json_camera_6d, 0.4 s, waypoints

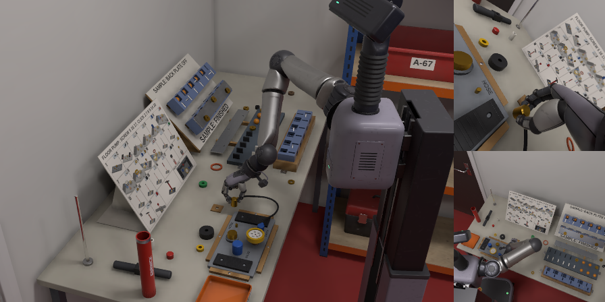R 24 160 1756, -1 85 53, -99 -6 9, 15, tips 13 25 104, 20 53 106, 6 52 105, -8 36 47. Base. Camera 1126, 0 -85 -53
{"arm": {"position": [0.024, 0.160, 1.756], "rotation": [-0.110, 0.531, -0.840, -0.994, -0.063, 0.090], "gripper": 0.015, "thumb": [0.013, 0.025, 0.104], "index": [0.020, 0.053, 0.106], "middle": [0.006, 0.052, 0.105], "ring": [-0.008, 0.036, 0.047]}, "base": [0.000, 0.000, 0.000]}

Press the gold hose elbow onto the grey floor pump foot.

{"arm": {"position": [0.027, 0.184, 1.719], "rotation": [0.244, 0.520, -0.819, -0.970, 0.123, -0.211], "gripper": 0.001, "thumb": [0.014, 0.037, 0.101], "index": [0.019, 0.045, 0.103], "middle": [0.004, 0.046, 0.103], "ring": [-0.008, 0.036, 0.047]}, "base": [0.000, 0.000, 0.000]}
